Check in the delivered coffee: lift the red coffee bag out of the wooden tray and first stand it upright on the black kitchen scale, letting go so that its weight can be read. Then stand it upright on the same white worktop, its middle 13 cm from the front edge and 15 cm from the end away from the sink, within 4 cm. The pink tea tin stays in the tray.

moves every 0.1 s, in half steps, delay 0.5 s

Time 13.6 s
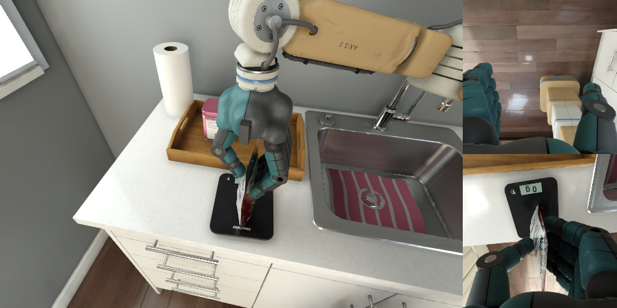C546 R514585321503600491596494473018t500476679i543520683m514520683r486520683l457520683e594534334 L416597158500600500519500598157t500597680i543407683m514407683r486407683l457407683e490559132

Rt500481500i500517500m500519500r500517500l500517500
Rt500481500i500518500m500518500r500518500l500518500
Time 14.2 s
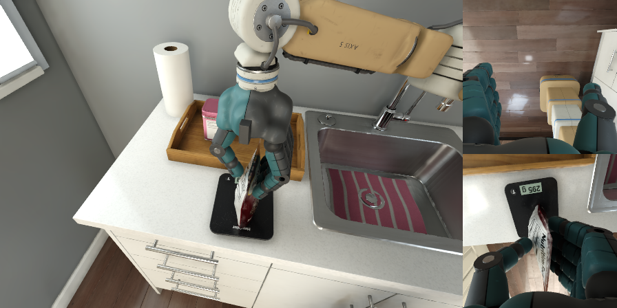C546 R514585321503600491596494473042t500465680i543533683m514533683r486533683l457533683e594534334 L416597158500600500519500598157t500597680i543407683m514407683r486407683l457407683e490559132

R504496498500500502500
R504496498496500502500
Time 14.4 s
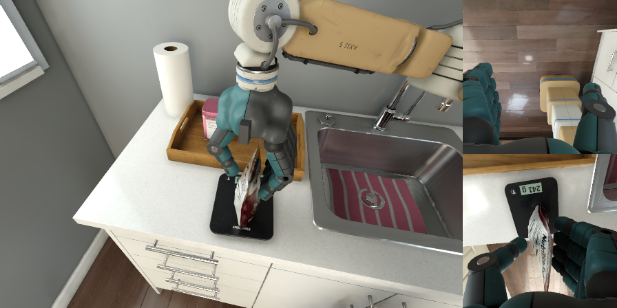C546 R514585321503600491596494473057t500458680i543541683m514541683r486541683l457541683e594534334 L416597158500600500519500598157t500597680i543407683m514407683r486407683l457407683e490559132

R506496500490500503500
R506496500484500505500
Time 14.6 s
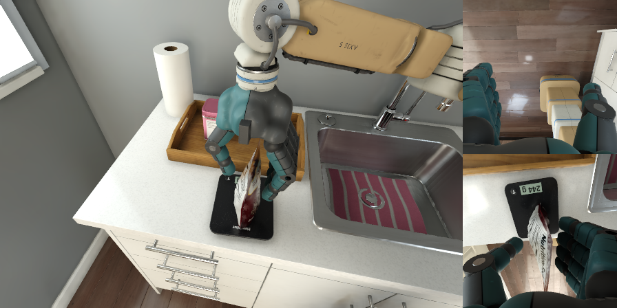C546 R514585321503600491596494473065t500453680i543544683m514544683r486544683l457544683e594534334 L416597158500600500519500598157t500597680i543407683m514407683r486407683l457407683e490559132

R506496500482500507500
R504496502479500509500
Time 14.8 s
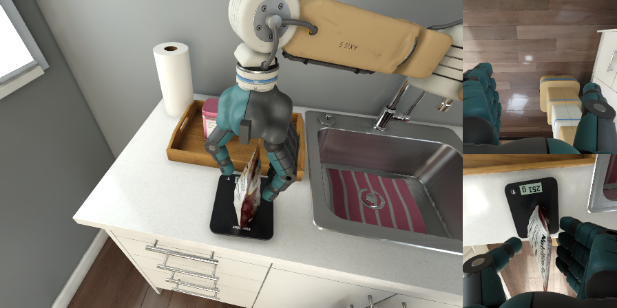C546 R514585321503600490596495473067t500452680i543545683m514545683r486545683l457545683e594534334 L416597158500600500519500598157t500597680i543407683m514407683r486407683l457407683e490559132

R504496502477500509500
R506496500482500507500
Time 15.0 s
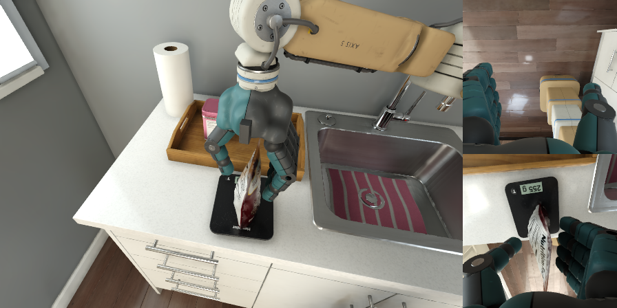C546 R514585321502599488596494473067t500452680i543545683m514545683r486545683l457545683e595532335 L416597158500600500519500598157t500597680i543407683m514407683r486407683l457407683e490559132

R506496498490500503500
R504494498496500502500
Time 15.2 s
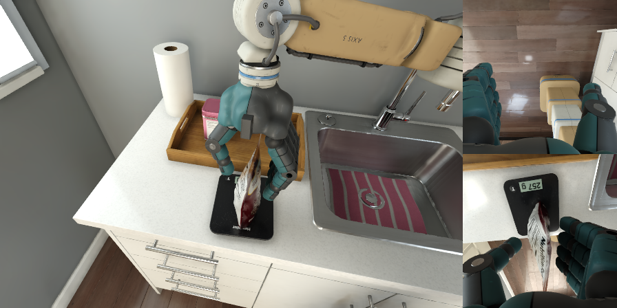C546 R514585321500598481596495474067t500452680i543545683m514545683r486545683l457545683e598528335 L416597158500600500519500598157t500597680i543407683m514407683r486407683l457407683e490559132

hold
hold
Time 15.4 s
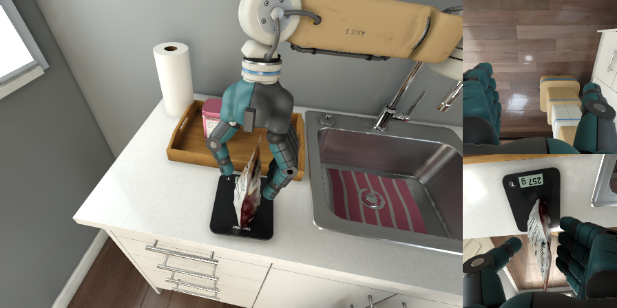C546 R514585322497596473596496474067t500452680i543545683m514545683r486545683l457545683e600525335 L416597158500600500519500598157t500597680i543407683m514407683r486407683l457407683e490559132

hold
hold
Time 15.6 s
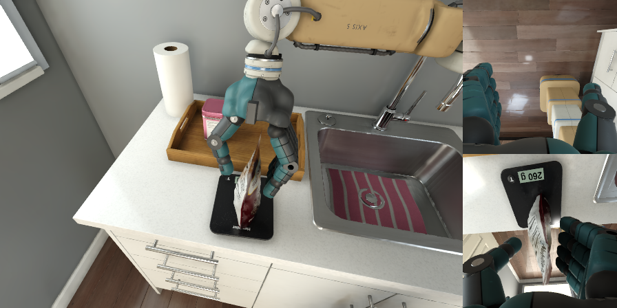C546 R514585322495594467596496474067t500452680i543545683m514545683r486545683l457545683e601524335 L416597158500600500519500598157t500597680i543407683m514407683r486407683l457407683e490559132

hold
R506496496
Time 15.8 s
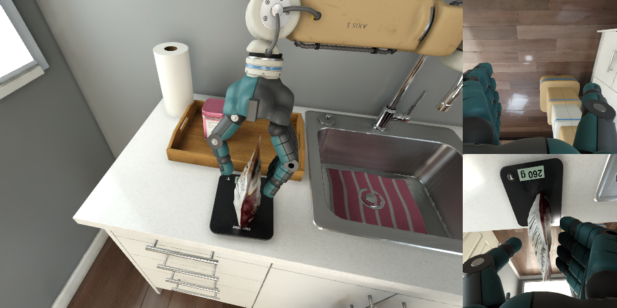C546 R514585322495594466597496474067t500452680i543545683m514545683r486545683l457545683e601524335 L416597158500600500519500598157t500597680i543407683m514407683r486407683l457407683e490559132

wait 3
Rt500505501i500495501m500495501r500495501l500495501
Rt500511501i500489501m500489501r500489501l500489501
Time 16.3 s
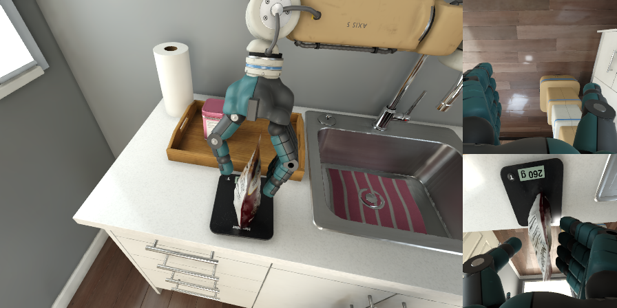C546 R514585322495594466597496474067t500452680i543545683m514545683r486545683l457545683e601524335 L416597158500600500519500598157t500597680i543407683m514407683r486407683l457407683e490559132

Rt500512500i500489500m500489500r500489500l500489500
Rt500512500i500488500m500488500r500488500l500488500
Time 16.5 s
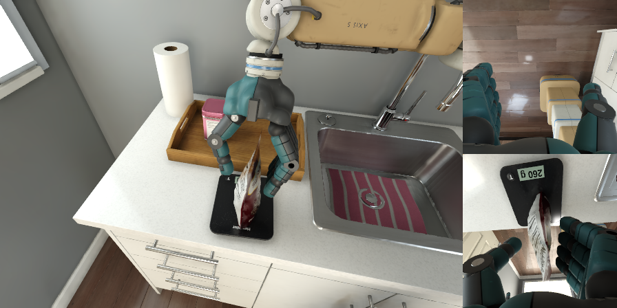C546 R514585322495594466597496474067t500452680i543545683m514545683r486545683l457545683e601524335 L416597158500600500519500598157t500597680i543407683m514407683r486407683l457407683e490559132

Rt500512500i500487500m500487500r500487500l500487500
Rt500512500i500488500m500488500r500488500l500488500
Rt500512500i500488500m500488500r500488500l500488500
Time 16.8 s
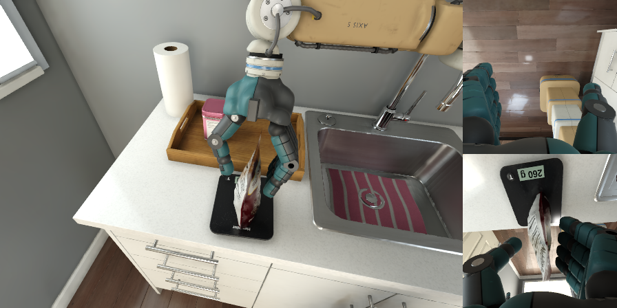C546 R514585322495594466597496474060t500455680i543541684m514541684r486541684l457541684e601524335 L416597158500600500519500598157t500597680i543407683m514407683r486407683l457407683e490559132

Rt500512500i500489500m500489500r500489500l500489500
Rt500500499i500494500m500501500r500499500l500494500
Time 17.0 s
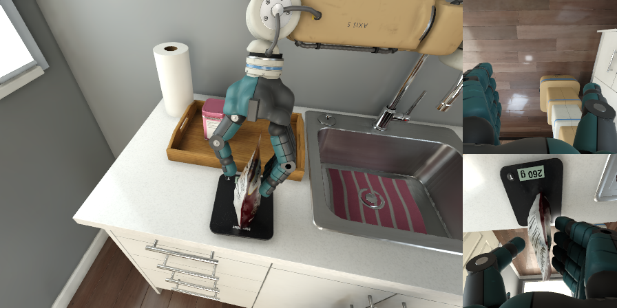C546 R514585322495594466597496474047t500461680i543534684m514534684r486534684l457534684e601524335 L416597158500600500519500598157t500597680i543407683m514407683r486407683l457407683e490559132

R504496496t500505498i500498499m500498499r500498499l500498499
Rt500513495i500496498m500496498r500496498l500497498
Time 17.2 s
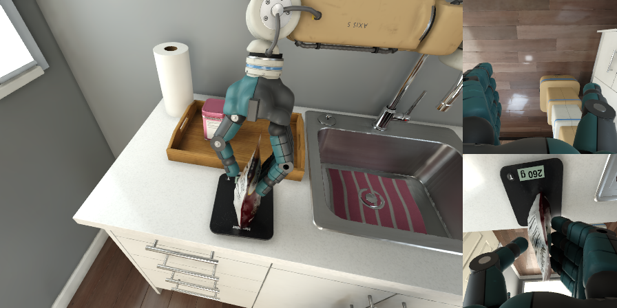C546 R514585322495594466597496474030t500469681i543524684m514524684r486524684l457524684e601524335 L416597158500600500519500598157t500597680i543407683m514407683r486407683l457407683e490559132

Rt500521492i500494497m500494497r500494497l500494497
Rt500522492i500492497m500492497r500492497l500492497
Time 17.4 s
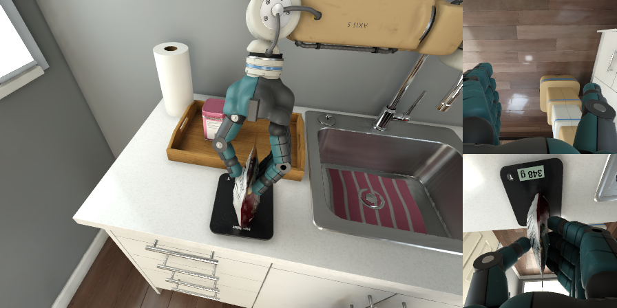C546 R514585322495594466597496474025t500470682i543521685m514521685r486521685l457521685e601524335 L416597158500600500519500598157t500597680i543407683m514407683r486407683l457407683e490559132

hold
Ri500491497m500491497r500491497l500491497
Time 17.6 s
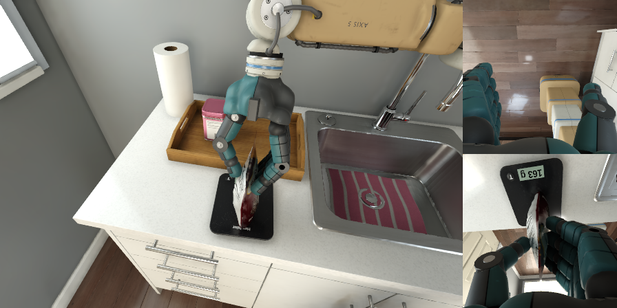C546 R514585322495594466597496474025t500470681i543521684m514521684r486521684l457521684e601524335 L416597158500600500519500598157t500597680i543407683m514407683r486407683l457407683e490559132

Rt500518494
Rt500517494
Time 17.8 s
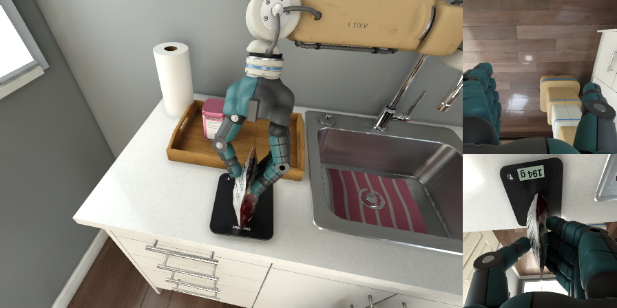C546 R514585322495594466597496474022t500473680i543521684m514521684r486521684l457521684e601524335 L416597158500600500519500598157t500597680i543407683m514407683r486407683l457407683e490559132

hold
hold
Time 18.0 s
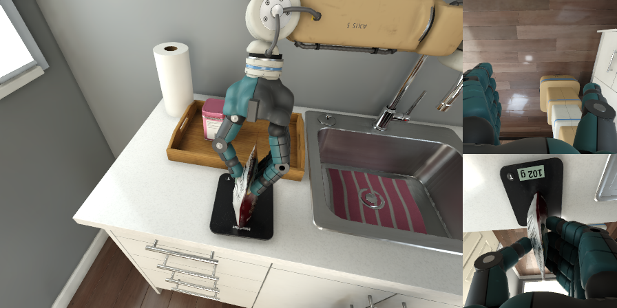C546 R514585322495594466597496474020t500474679i543521684m514521684r486521684l457521684e601524335 L416597158500600500519500598157t500597680i543407683m514407683r486407683l457407683e490559132

hold
hold
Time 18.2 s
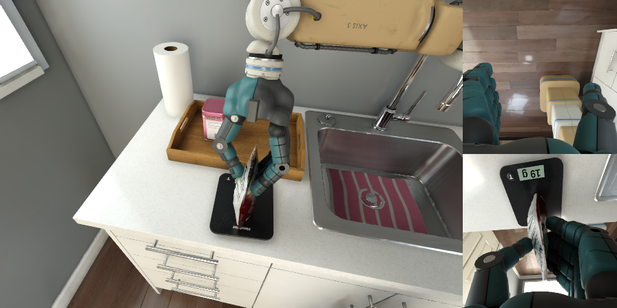C546 R514585321495594466597496474019t500475679i543520683m514520683r486520683l457520683e601524335 L416597158500600500519500598157t500597680i543407683m514407683r486407683l457407683e490559132

hold
hold
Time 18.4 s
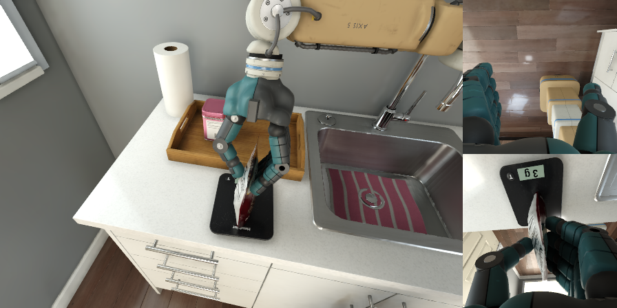C546 R514585321495594466597496474018t500476679i543520683m514520683r486520683l457520683e601524335 L416597158500600500519500598157t500597680i543407683m514407683r486407683l457407683e490559132

hold
Ri500491497m500491497r500491497l500491497
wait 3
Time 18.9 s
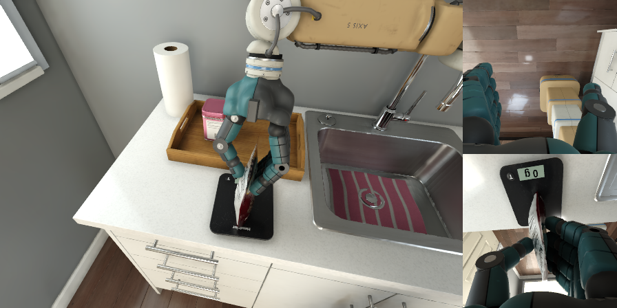C546 R514585322495594466597496474016t500476679i543518683m514518683r486518683l457518683e601524335 L416597158500600500519500598157t500597680i543407683m514407683r486407683l457407683e490559132

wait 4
R504492498
hold
hold
hold
R502478498498502500500
R496462502498506500500
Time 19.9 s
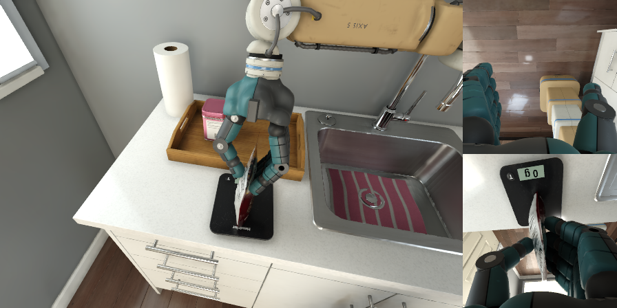C546 R514585322495594466597496474016t500476679i543518683m514518683r486518683l457518683e601524335 L416597158500600500519500598157t500597680i543407683m514407683r486407683l457407683e490559132

R469460510500516502500
R441468519500526502500
R423480524500532500500
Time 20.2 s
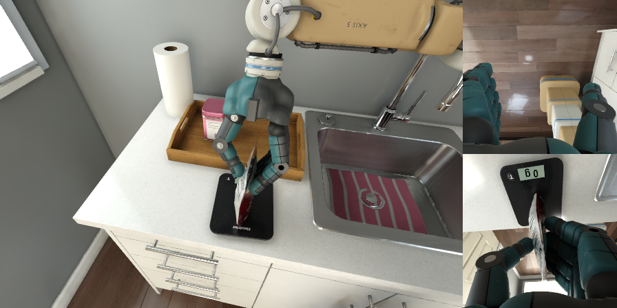C546 R514585322495594466597496474016t500476679i543518683m514518683r486518683l457518683e601524335 L416597158500600500519500598157t500597680i543407683m514407683r486407683l457407683e490559132

R417492523500534500500
R413496523500534500500
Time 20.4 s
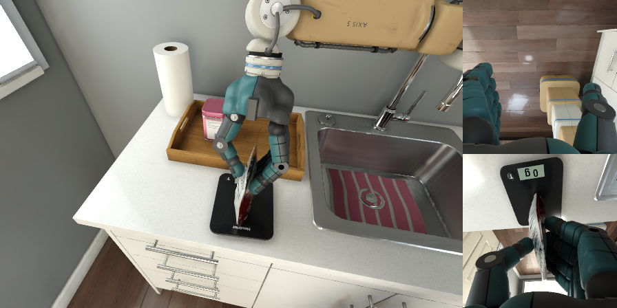C546 R513583322495594465596496473013t500478678i543517683m514517683r486517683l457517683e600522335 L416597158500600500519500598157t500597680i543407683m514407683r486407683l457407683e490559132

R415494523502536500500
R417494523502536500500 L504496496
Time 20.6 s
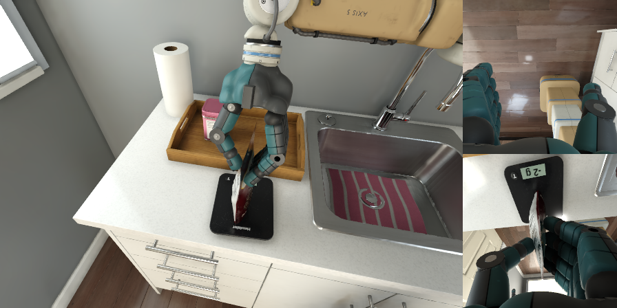C546 R507578324490594466593496463013t500478678i543517683m514517683r486517683l457517683e595528335 L416597158500600500519500598157t500597680i543407683m514407683r486407683l457407683e490559132

R414494525502536502500
R414494525502536502500
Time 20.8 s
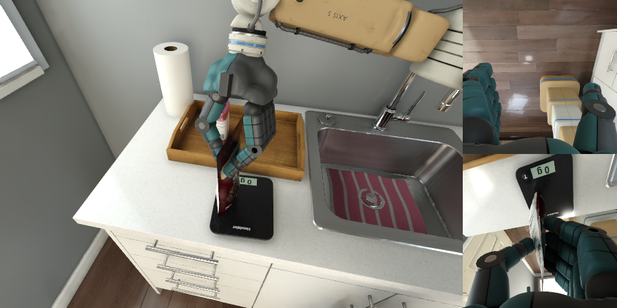C546 R499578327488594467589496454013t500478678i543517683m514517683r486517683l457517683e585536334 L416597158500600500519500598157t500597680i543407683m514407683r486407683l457407683e490559133

R414496525504536502500
R417504523504532502500
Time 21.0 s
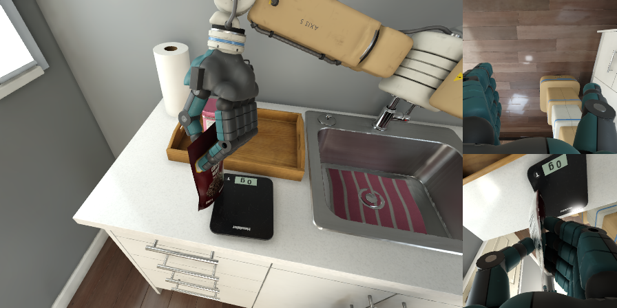C546 R487578331483594469580495441013t500478678i543517683m514517683r486517683l457517683e575541331 L416597159500600500519500598157t500597680i543407683m514407683r486407683l457407683e490559132

R425512522502528502500
R445518515502518500500
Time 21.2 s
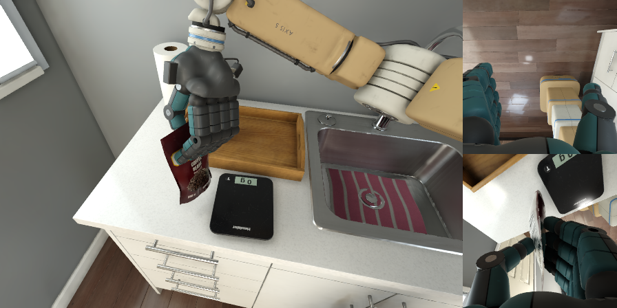C546 R480578333480594470574494433013t500478678i543517683m514517683r486517683l457517683e565543328 L416597158500600500519500598157t500597680i543407683m514407683r486407683l457407683e490559132

R467520508504508500500
R488512503
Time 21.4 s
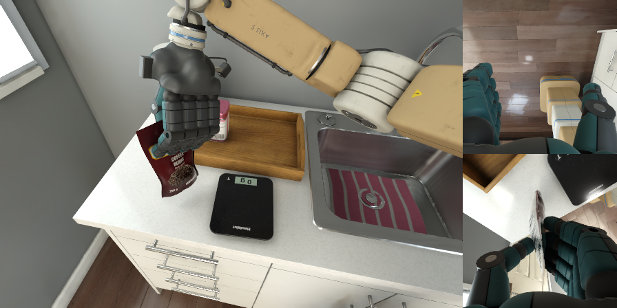C546 R470578336477593473564494424013t500478678i543517683m514517683r486517683l457517683e556544324 L416597158500600500519500598157t500597680i543407683m514407683r486407683l457407683e490559132

hold
hold
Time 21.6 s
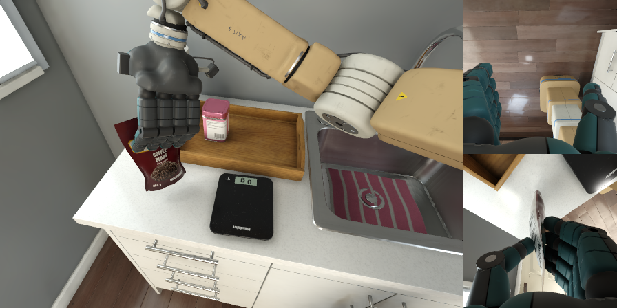C546 R458580340473593476553494415013t500478678i543517683m514517683r486517683l457517683e548543320 L416597158500600500519500598157t500597680i543407683m514407683r486407683l457407683e490559132

R506494498502502502500t500513496m500493497
hold
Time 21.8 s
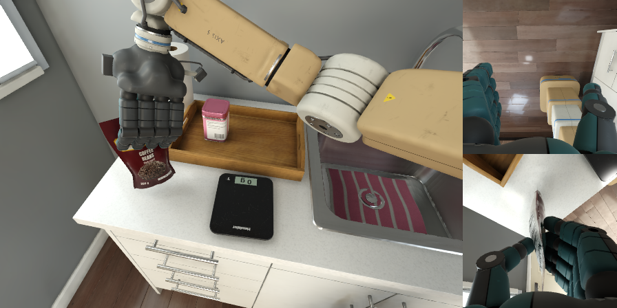C546 R454583341474594478550494414013t500478678i543517683m514517683r486517683l457517683e543542318 L415597158500600500519500598157t500597680i543407683m514407683r486407683l457407683e490559132

hold
R502502496
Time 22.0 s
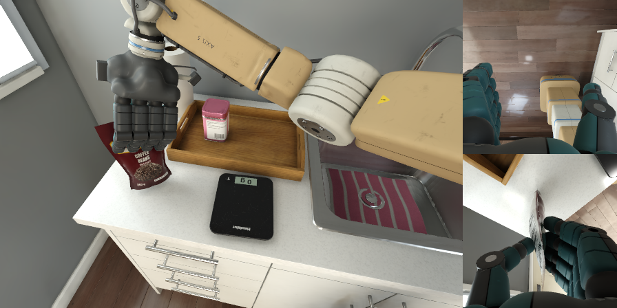C546 R453584342473594478550494414013t500478678i543517683m514517683r486517683l457517683e543543318 L416597158500600500519500598157t500597680i543407683m514407683r486407683l457407683e490559132

R500512496
R502516496
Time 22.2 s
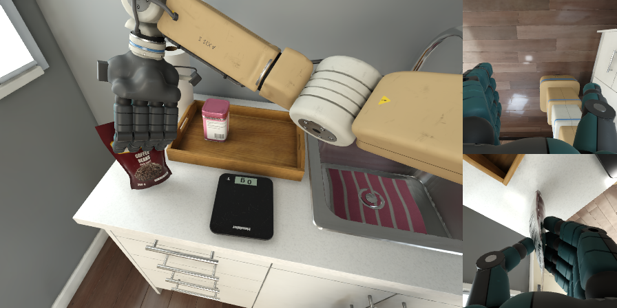C546 R454583342473594479550495414013t500478678i543517683m514517683r486517683l457517683e544543318 L416597158500600500519500598157t500597680i543407683m514407683r486407683l457407683e490559132

R502514498
R502510496500498500500
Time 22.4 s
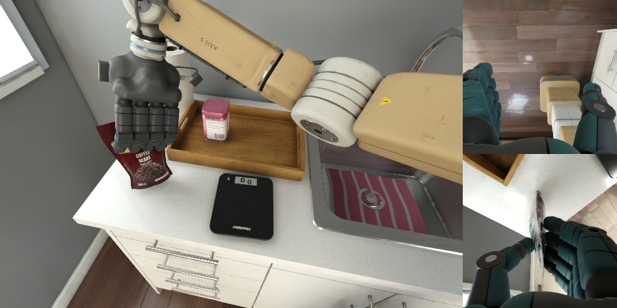C546 R454584342472594479550495413013t500478679i543517683m514517683r486517683l457517683e544543318 L416597158500600500519500598157t500597680i543407683m514407683r486407683l457407683e490559132

R502504496
R504502496
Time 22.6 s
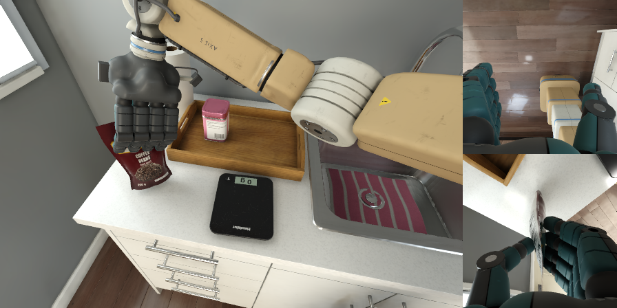C546 R453585342472594479550495413013t500478679i543517683m514517683r486517683l457517683e544544317 L416597158500600500519500598157t500597680i543407683m514407683r486407683l457407683e490559132

hold
hold
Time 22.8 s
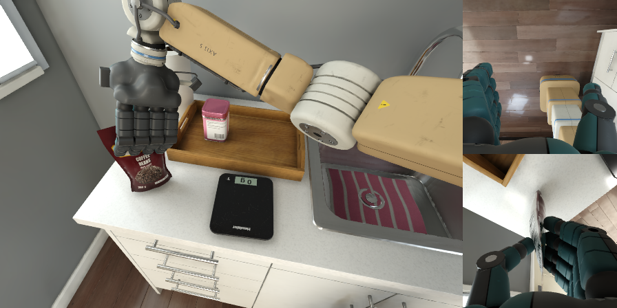C546 R453588342472594479550495413013t500478679i543517683m514517683r486517683l457517683e544545317 L416597158500600500519500598157t500597680i543407683m514407683r486407683l457407683e490559132

R502506496t500510497i500494498m500494498r500494498l500494498
Rt500503499i500498499m500498499r500498499l500498499
